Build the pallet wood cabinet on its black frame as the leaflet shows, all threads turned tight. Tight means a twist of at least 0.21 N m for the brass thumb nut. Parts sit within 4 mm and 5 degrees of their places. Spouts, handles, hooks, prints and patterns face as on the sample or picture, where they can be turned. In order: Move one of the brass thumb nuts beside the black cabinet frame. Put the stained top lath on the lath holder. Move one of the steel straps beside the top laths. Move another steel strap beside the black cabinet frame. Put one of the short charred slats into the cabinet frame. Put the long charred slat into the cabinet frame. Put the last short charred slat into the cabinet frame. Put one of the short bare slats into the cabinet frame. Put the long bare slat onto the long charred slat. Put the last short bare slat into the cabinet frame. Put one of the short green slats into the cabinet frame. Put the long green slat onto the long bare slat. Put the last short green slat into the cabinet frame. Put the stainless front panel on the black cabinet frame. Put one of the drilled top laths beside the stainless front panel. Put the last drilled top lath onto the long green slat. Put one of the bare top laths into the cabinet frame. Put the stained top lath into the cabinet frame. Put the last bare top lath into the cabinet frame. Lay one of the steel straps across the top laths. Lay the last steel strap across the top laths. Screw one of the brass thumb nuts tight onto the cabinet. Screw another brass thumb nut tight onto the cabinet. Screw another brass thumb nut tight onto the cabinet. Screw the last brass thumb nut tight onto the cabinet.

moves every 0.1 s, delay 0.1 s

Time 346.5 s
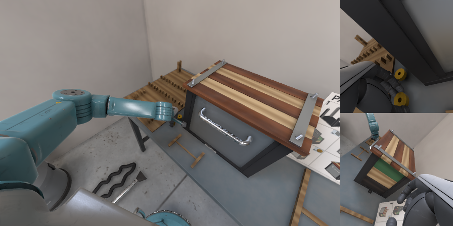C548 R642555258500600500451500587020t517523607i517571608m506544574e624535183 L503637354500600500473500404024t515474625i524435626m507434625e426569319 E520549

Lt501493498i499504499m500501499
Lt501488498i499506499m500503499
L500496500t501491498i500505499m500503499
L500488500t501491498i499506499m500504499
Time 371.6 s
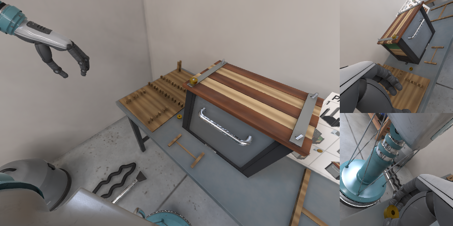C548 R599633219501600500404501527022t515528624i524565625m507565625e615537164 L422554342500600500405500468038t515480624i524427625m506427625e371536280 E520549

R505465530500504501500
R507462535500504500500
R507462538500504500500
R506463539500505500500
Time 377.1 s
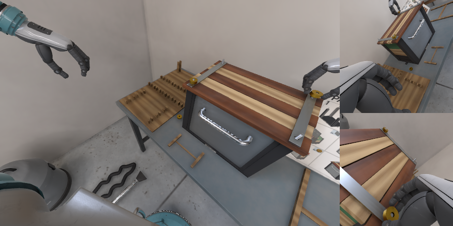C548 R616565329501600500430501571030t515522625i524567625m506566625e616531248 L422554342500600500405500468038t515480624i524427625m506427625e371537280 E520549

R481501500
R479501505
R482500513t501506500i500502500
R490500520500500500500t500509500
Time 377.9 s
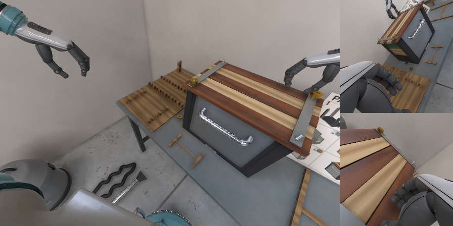C548 R609565337500600500430500572037t517522624i524574625m506574625e611531255 L422555342500600500405500468038t515480624i524427625m506427625e371537280 E520549

R517500486t497496501e510499488
R510501480t499492501e519499477
R501501479t502489502
R489501483t506490502
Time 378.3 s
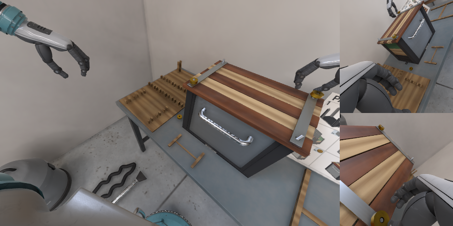C548 R616565333501600500430500571033t508526623i524574625m506574625e613530252 L422554342500600500405500468038t515480624i524427625m506427625e371536280 E520549

R480499491t509495501
R477500503t509500501
R480500513t507504500
R488500520t504507500
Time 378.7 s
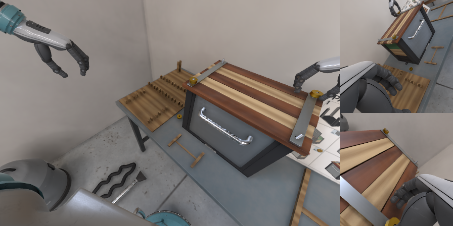C548 R610565329501600500430501572049t515510625i524574625m506574625e617530247 L422554342500600500405500468038t515480624i524427625m506427625e371536280 E520549

R499500521t499510499
R510501516t496509499
R518502507t494505499
R521502496t492501500
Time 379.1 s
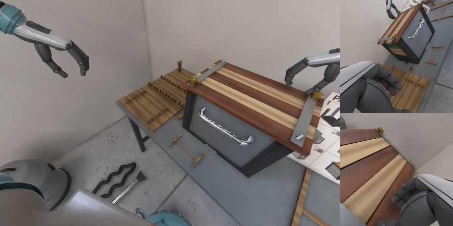C548 R609564337500600500430500572038t523521624i524574625m506574625e611530255 L422554342500600500405500468038t515480624i524427625m506427625e371536280 E520549

R519502487t492496501
R512502480t494490502
R502502477t498485502
R490502482t504484503e516501475
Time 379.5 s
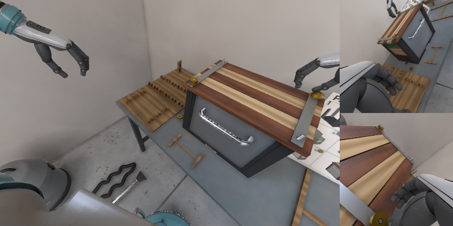C548 R616564333501600500430500571029t509530622i524574625m506574625e613530252 L422554342500600500405500468038t515480624i524427625m506427625e371536280 E520549

R480500491t509490502
R477500503t509497501
R480501513t508503500
R489501519t505507500
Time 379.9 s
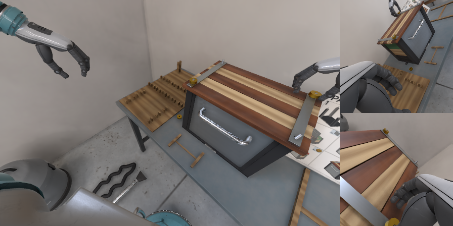C548 R610566330501600500430501572051t513508625i524574625m506574625e617531247 L422554342500600500405500468038t515480624i524427625m506427625e371537280 E520549

R499500521t500511499
R510500516t496511499
R519501509t494508499
R521502497t492502500
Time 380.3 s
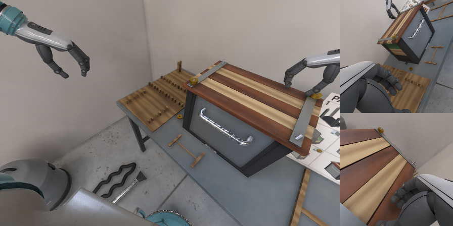C548 R609565337500600500430500572040t524520624i524574625m506574625e611530255 L423555342500600500405500468038t515480624i524427625m506427625e371537280 E520549

R519502486t490497501
R512502479t491491502
R503502477t495484503
R491503481t502481503
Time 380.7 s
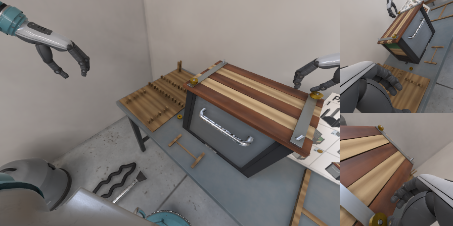C548 R615565333500600500430500571026t509533621i524574625m506574625e613530253 L422555342500600500405500468038t515480624i524427625m506427625e371536280 E520549

R481502489t507485502e511500483
R477500503t511494501
R480500513t511501501
R488500519t509508501
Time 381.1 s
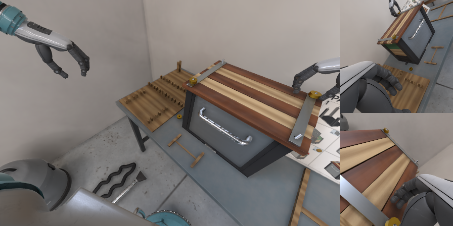C548 R610566330501600500430501572052t510507624i524574625m506574625e617531247 L422554342500600500405500468038t515480624i524427625m506427625e371537280 E520549

R498500521t503513500
R509500517t497514499
R518501509t490513499
R522501497t488505500
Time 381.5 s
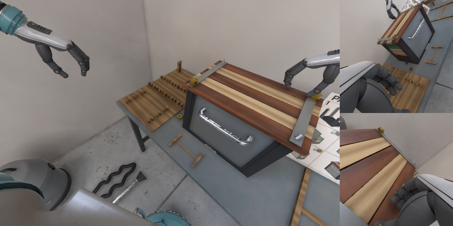C548 R609565337500600499430500572042t528517624i524574625m506574625e612530255 L422554342500600500405500468038t515480624i524427625m506427625e371537280 E520549

R519501487t490499500
R512502480t492492501
R502503477t496486502
R492503481t502481504
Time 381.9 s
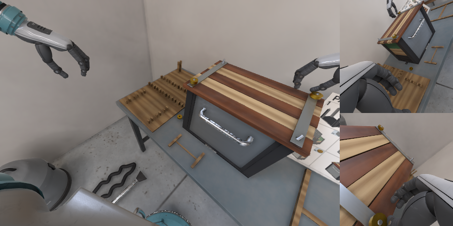C548 R615565333500600500430500571025t510534621i524574625m506574625e613530252 L422554342500600500405500468038t515480624i524427625m506427625e371536280 E520549

R483502488t508478505
R478504499t515483504e502500496
R479505511t519496502e495499507
R487501519t514506501e488498517
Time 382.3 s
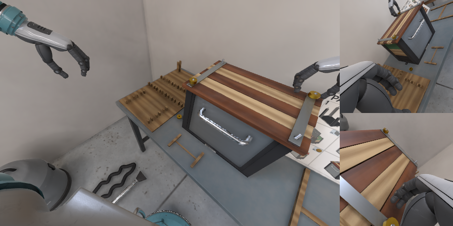C548 R611566330501600500430501571053t507506624i524574625m506574625e617531248 L422554342500600500405500468038t515480624i524427625m506427625e371537281 E520549

R497501521t508514500
R507500517t501520500
R513500512t494526500
R516500503t487529500
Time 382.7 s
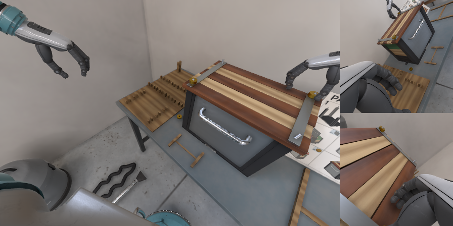C548 R610566336500600499431501572061t532498623i524574625m506574625e612530255 L422554342500600500405500468038t515480624i524427625m506427625e371537281 E520549

R516500494t482531500
R510500488t478529499
R500500486t477524497
R489500490t479519497
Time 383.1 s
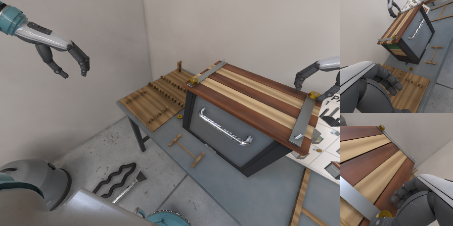C548 R616566332500600499431501572042t533518624i524574625m506574625e614531252 L422554342500600500405500468038t515480624i524427625m506427625e371537281 E520549

R482500497t482514496
R479500508t485512496
R478500517t489513496e492496512
R486499524t490515496
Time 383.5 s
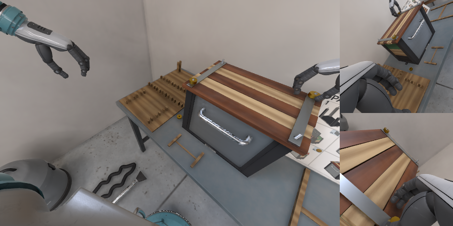C548 R611566329501600499431501572040t516519624i524574625m506574625e617532247 L422554342500600500405500468038t515480624i524427625m506427625e370537281 E520549

R498499527t490517496
R511501518t498500500
R518500506t506489503
R519499495t508487503
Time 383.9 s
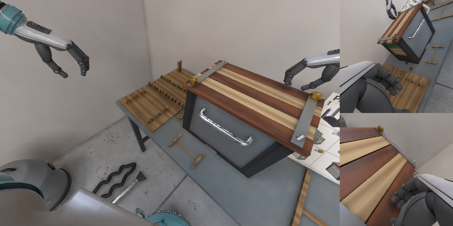C548 R609566337500600499430501571027t507533621i524574625m506574625e610530255 L422554342500600500405500468038t515480624i524427625m506427625e371536280 E520549

R518501486t506491502
R513501479t503495501
R509501473t504491502
R506501477t507483503
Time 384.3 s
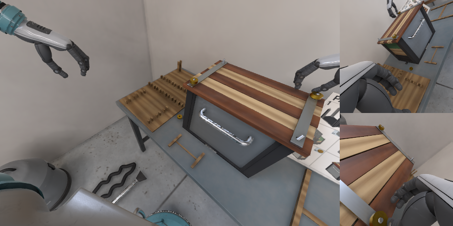C548 R616565333500600501430500571026t510533621i524574625m506574625e613530252 L422554342500600500405500468038t515480624i524427625m506427625e371536280 E520549

R504502484t509475505
R501506490t512472505
Rt511482502
Rt502500500
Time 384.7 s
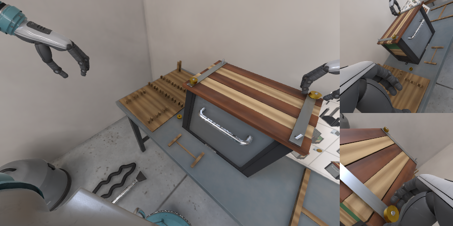C548 R617566328501600500430501571043t515516624i524574625m506574625e617531247 L422554342500600500405500468038t515480624i524427625m506427625e371537280 E520549

Rt498507500
Rt497508500
Rt498505500
R500500501
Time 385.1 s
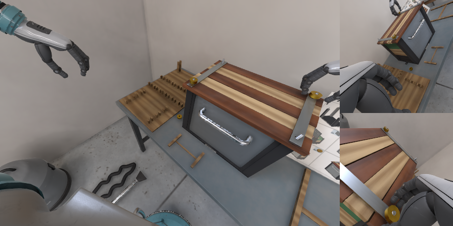C548 R617566327500600500430500571042t516517625i524574625m506574625e617531246 L422554342500600500405500468038t515480624i524427625m506427625e371536280 E520549

R500500501
hold
hold
Rt500503500i500497500m501498500
Rt500505500i500495500m501495500
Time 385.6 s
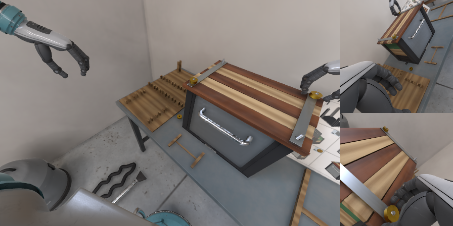C548 R617566328500600500430500571040t515519625i524574625m506574625e617531247 L422554342500600500405500468038t515480624i524427625m506427625e371536280 E520549

Rt500505500
Rt500505500i500495500m500495500
Rt500505500i500495500m500495500
Rt500505500i500495500m500495500
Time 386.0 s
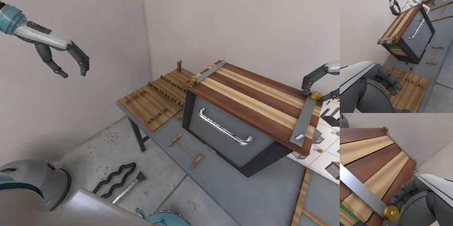C548 R617566328500600500430500571029t515524625i524568625m507568625e617531247 L422554342500600500405500468038t515480624i524427625m506427625e371536280 E520549

Rt500500499i500495500m500495500
Ri500495500m500498500
Rt500508498i499498499m499498499
Rt502522495i499494498m499493497
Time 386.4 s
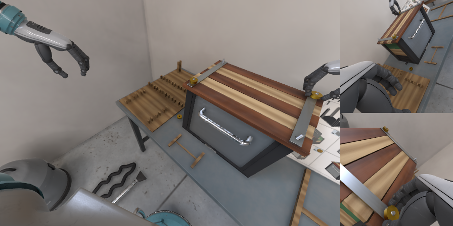C548 R617566328500600500430500571025t515524624i524563626m507564626e617531247 L422554342500600500405500468038t515480624i524427625m506427625e371536280 E520549

Rt503532489i498488495m499488494
Rt502526491i498489496m500489495
R500500501500502500500t502526491i498488496m500488495
R500500501500513500500t502529490i498487496m499487495
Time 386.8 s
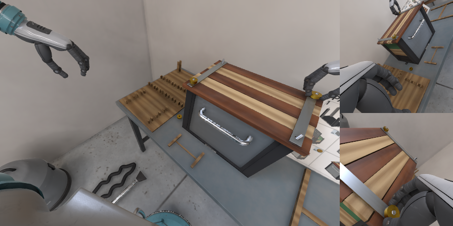C548 R617566327500600500430500572020t516528624i524563625m506564625e617531246 L422554342500600500405500468038t515480624i524427625m506427625e371536280 E520549

R500500501500524500500t502532487i498486495m499486494e512496476
R500500500501529500500
R501500501501531500500m499485493
R502500501501532500500t507531488m499484493
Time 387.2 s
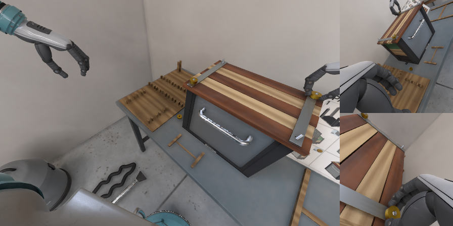C548 R617566327501600499458501591019t511529624i524561624m507565625e621530239 L422554342500600500405500468038t515480624i524427625m506427625e371536280 E520549

R502499502501530500500
R503499502501523500500
R504499501501516500500t512532487i498491496m499482492
R504499501500513500500
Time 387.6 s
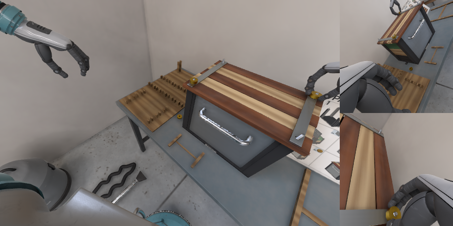C548 R616566327500600500493500600019t508529624i524559624m507566625e623528233 L422554342500600500405500468038t515480624i524427625m506427625e371537280 E520549

R501500500500497500500
Rt514531488i497491497m497481492
hold
hold
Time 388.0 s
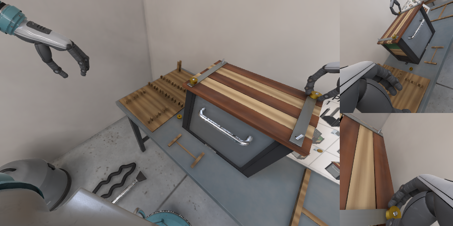C548 R616566327500600500491500600019t511529624i524560624m508566625e623529233 L422554342500600500405500468038t515480624i524427625m506427625e371536280 E520549

R501501501
R501500501500503500500t513532487
R501500501500510500500
R501500501500515500500
R501500500500516500500
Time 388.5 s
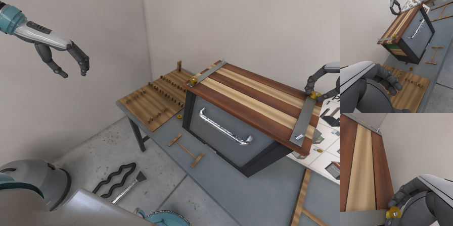C548 R616566327500600500497500600019t512529624i523560624m508566625e623528233 L422554342500600500405500468038t515480624i524427625m506427625e371536280 E520549

R502500500500514500500
hold
Rt503525489m498480490
Rt494515493i499491496m498483493
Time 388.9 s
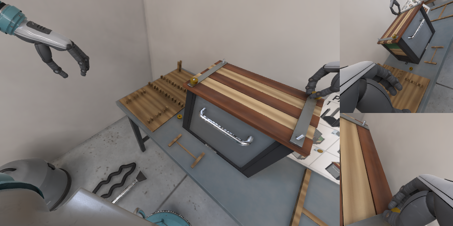C548 R616566328500600500513499599000t525546619i522556623m507564625e624527232 L422554342500600500405500468038t515480624i524427625m506427625e371536280 E520549

Rt493512495
Rt494510496i499491497m498486494
R504500496t493497501i500499500m499494497
R504499496t490480505i501511501m500505499
Rt489472506i501515502m500510500
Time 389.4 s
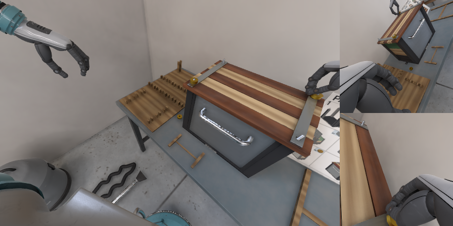C548 R615566328500600500514499599000t526549618i523557624m506563625e623527233 L422554342500600500405500468038t515480624i524427625m506427625e371536280 E520549

Rt488468506i501513501m500511500
R505502497t487473503m500507501
Rt495489500m500502500
Rt500501500
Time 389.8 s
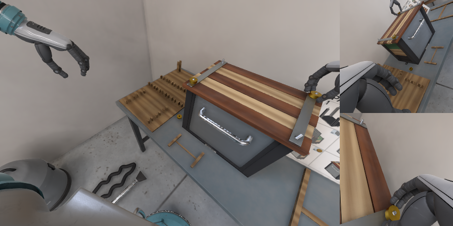C548 R616565328500600500514500599040t514518624i524572625m506574625e623527233 L422554342500600500405500468038t515480624i524427625m506427625e370536280 E520549

Rt502505500
hold
Rt501502500
R500500500t501501500
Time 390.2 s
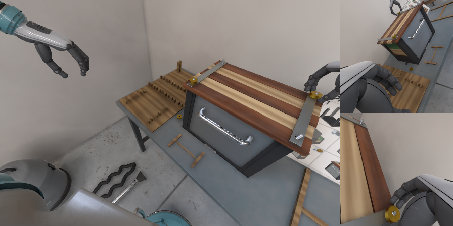C548 R616565327501600500514500599039t514520624i524573625m506574625e623527232 L422554342500600500405500468038t515480624i524427625m506427625e371536280 E520549

R501499500
R502500500
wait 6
R500500499
hold
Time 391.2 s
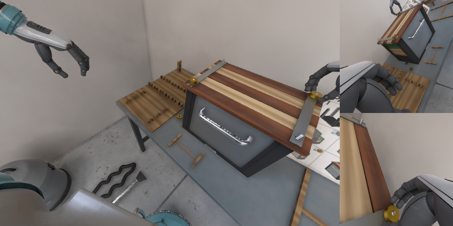C548 R617565327501600500514500599038t515520624i524573625m506574625e623527232 L422554342500600500405500468038t515480624i524427625m506427625e371536280 E520549

hold
hold
Rt500504500i500496500m500496500
Rt500505500
Ri500496500m500496500
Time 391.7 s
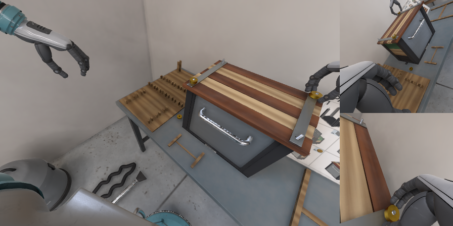C548 R617565327501600500514500599034t515522624i524571625m506572625e623527232 L422554342500600500405500468038t515480624i524427625m506427625e371536280 E520549

Rt500504500i500496500m500496500
Rt500504500i500496500m500496500
Rt500504500i500496500m500496500
Rt500504500i500498500m500501500
Rt501508498i499496499m500497499
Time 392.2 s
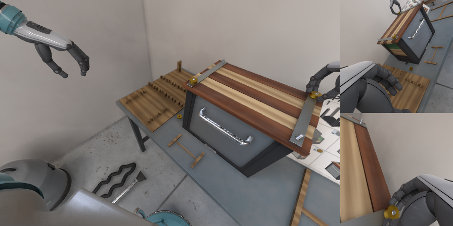C548 R617565327501600500514500599025t515527625i524566625m506567625e623527232 L422554342500600500405500468038t515480624i524427625m506427625e371536280 E520549

Rt502520493i498491497m500491496
Rt503530488i498485495m500485494
R500499500500505500500i498485495
R500499501500517500500t503529488i498484495m499485494
R500499501500526500500e496490506
R500499500500530500500t505530488
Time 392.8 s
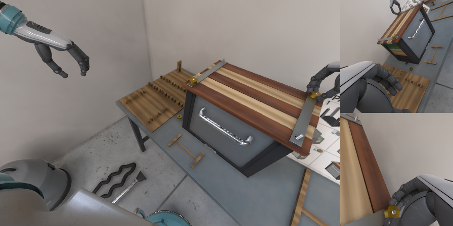C548 R617565327500600500525500597021t514529624i524564625m507566624e623527233 L422554342500600500405500468038t515480624i524427625m506427625e371536280 E520549

R502499499500531500500
R503499499500531500500
R503499498500528499500t506528489i498490496m499483493
R501500499500495500500
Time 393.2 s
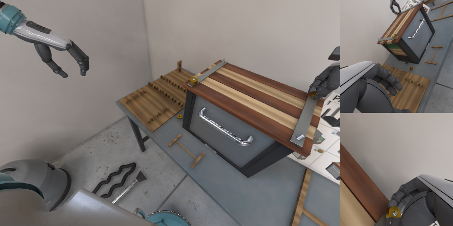C548 R616565328500600500564500577018t511531623i524561624m506568625e620523238 L422554342500600500405500468038t515480624i524427625m506427625e371536280 E520549

Rt511528489m499481492
hold
hold
hold
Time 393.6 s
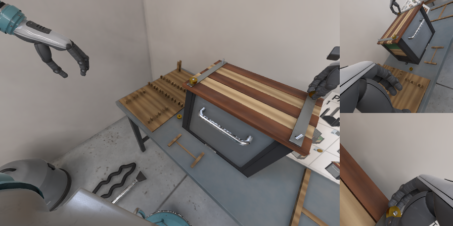C548 R616565328500600500560500580018t513531623i524561624m506568625e621524237 L422554342500600500405500468038t515480624i524427625m506427625e371536280 E520549

R501500499500507500500
R501500499500514500500
R501500499500516500500
R501500499500515500500e494493509
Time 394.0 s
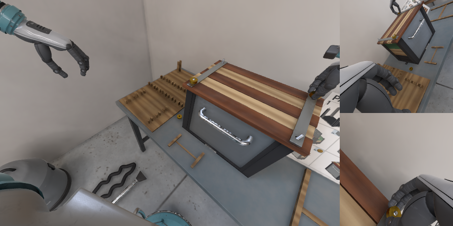C548 R616565328500600500567500574018t513531623i524561624m507568625e620523239 L422554342500600500405500468038t515480624i524427625m506427625e371536280 E520549

R502500498500510500500
R502500498t512527489m498479492
R502499498499502500500
hold
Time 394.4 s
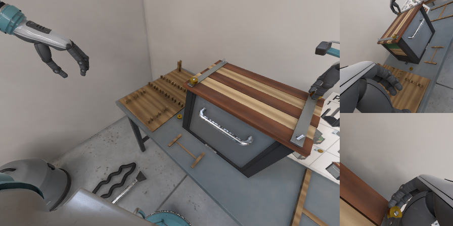C548 R616565328500600501576500565018t511532623i524560624m507569625e619522241 L422554342500600500405500468038t515480624i524427625m506427625e371536280 E520549

hold
Rt510521493i498493498m499483494
Rt504507498i499498499m500494498
R502498498t500499500i500501500m500501500
R502498498t500499500i500501500
R502498498t500499500i500501500m499501500
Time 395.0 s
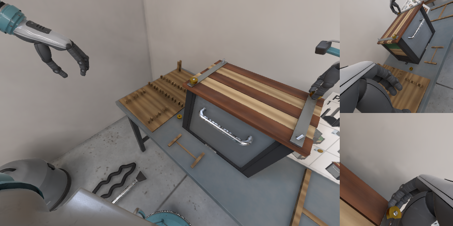C548 R616565328500600500576500565022t511530623i525562624m507571626e618521241 L422554342500600500405500468038t515480624i524427625m506427625e371536280 E520549

Rt500498500i500501500m500502500
Rt501493500i500505500m500505500
Rt502491500i500509500m500506499
Rt503494500i499510500m499502499
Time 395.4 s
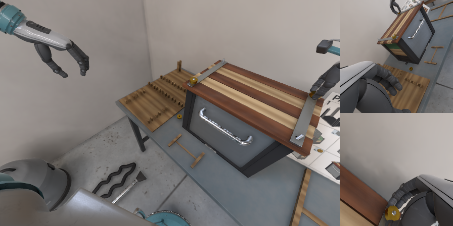C548 R616564328500600500577500564031t511525624i525567625m507575626e618521241 L422554342500600500405500468038t515480624i524427625m506427625e371536280 E520549

R500498500t503497501m499498500e499495499 Le499494497
R499491500i499502501
R500482499500499500500i499499501m500498500
R505477497500495500500
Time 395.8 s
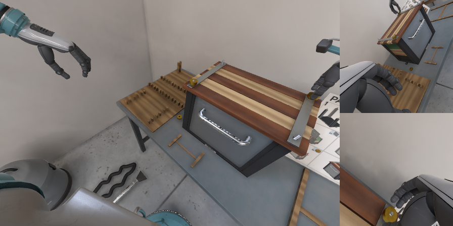C548 R616564328500600500577500564039t514520624i524575625m506574626e618521242 L423556343500600500405500468038t515480624i524427625m506427625e371537281 E520549

R510474495500491500500i500499500
R515482490500488500500
R517493488500487500500
R513506492500489500500
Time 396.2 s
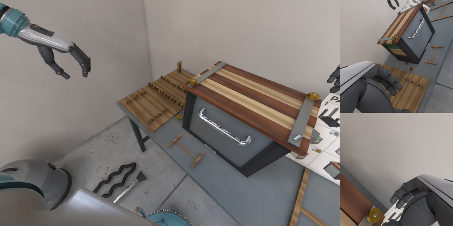C548 R621555325500600500567500574038t515520625i524573626m506574625e620519237 L423556343500600500405500468038t515480624i524427625m506427625e371537280 E520549

R506514496500493500500
R502511498500497500500
hold
hold
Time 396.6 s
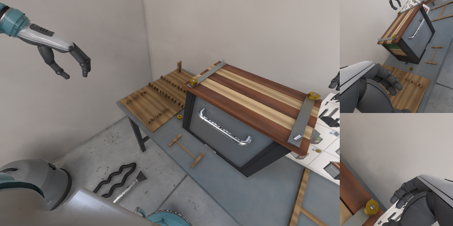C548 R624559323500600500560500580038t515520625i524573626m506574625e623523232 L423556343500600500405500468038t515480624i524427625m506427625e371537280 E520549

hold
B500501498
B500503491
B500506480
B500509469
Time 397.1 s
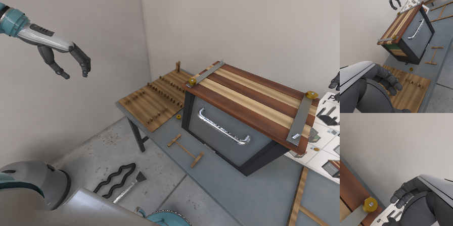C548 R624559323500600500560500580038t515520625i524573626m506574625e623523233 L423556343500600500405500468038t515480624i524427625m506427625e370537279 E520549

B500512459
B500515451
B500518443
B500520436
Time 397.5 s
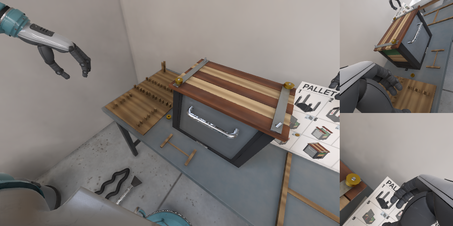C548 R624559323500600500560500580038t515520625i524573626m506574625e623523235 L423555343500600500405500468038t515480624i524427625m506427625e370537277 E520549

B500521431
B501522427
B501523424
B501523423
